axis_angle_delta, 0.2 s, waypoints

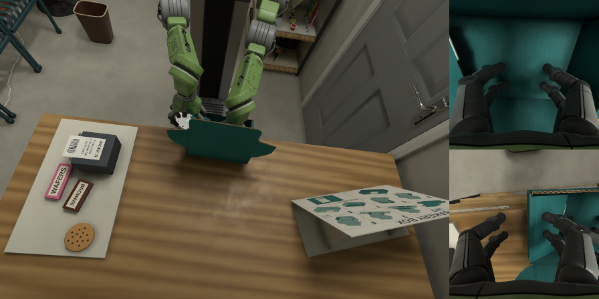R 553 -73 897, 0 1 -100, 6 100 1, 60, tips 19 -38 147, 18 38 146, -18 43 147, -18 -38 147. L 598 84 838, 1 0 -100, 6 100 0, 61, tips 18 38 147, 18 -39 146, -18 -37 146, -18 38 146. Base. Camera 1019 -14 1637, -44 10 -89, -5 99 13

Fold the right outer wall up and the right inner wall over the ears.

right position: 0.2 1.0 -3.6; rotation: -0.90 -0.34 -0.27 1.1; gripper: 6.1; thumb: 0.0 0.0 0.0; index: 0.0 0.0 0.1; middle: 0.0 -0.5 -0.1; ring: 0.0 0.0 0.0
left position: -0.2 0.0 -1.0; rotation: -0.03 1.00 0.07 0.8; gripper: 6.3; thumb: 0.0 0.0 0.0; index: 0.0 -0.1 0.2; middle: 0.0 -0.2 0.1; ring: 0.0 -0.2 0.1
base: 0.1 0.0 0.0
